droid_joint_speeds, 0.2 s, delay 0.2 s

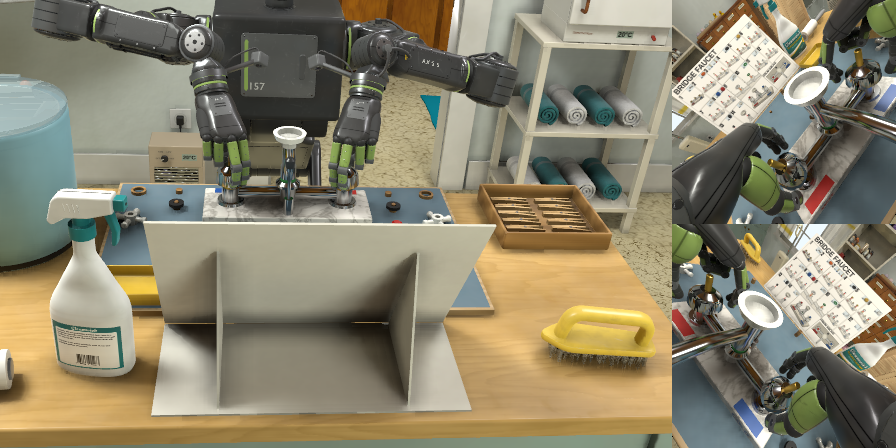R joints 118 41 -104 111 -99 63 -124, 492 -96 97, 0 1 -100, 94 34 1, 60, tips 15 10 125, 24 85 126, 6 85 126, -10 40 66, -21 39 59. L joints 92 41 -73 112 70 -83 49, 493 107 96, 0 0 -100, -94 34 0, 62, tips 15 -8 124, 23 -85 125, 6 -86 125, -10 -40 66, -21 -39 60. Torso joints 281. Base. Camera 1774 -72 744, -86 11 -50, 9 99 7

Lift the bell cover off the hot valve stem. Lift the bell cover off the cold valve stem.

[0.00, 0.00, 0.00, 0.00, 0.00, 0.00, 0.00, 0.67, 0.002, 0.000, -0.005, -0.002, -0.014, -0.002, 0.000, -0.012, -0.004, 0.000, 0.000, 0.000, 0.000, 0.000, 0.000, 0.00, 0.00, 0.00, 0.00, 0.00, 0.00, 0.00, 0.68, 0.007, -0.048, -0.009, -0.002, 0.014, -0.002, 0.000, 0.011, -0.007, 0.000, -0.001, -0.006, 0.001, -0.005, -0.008, 0.000, 0.000, 0.000, 0.00]
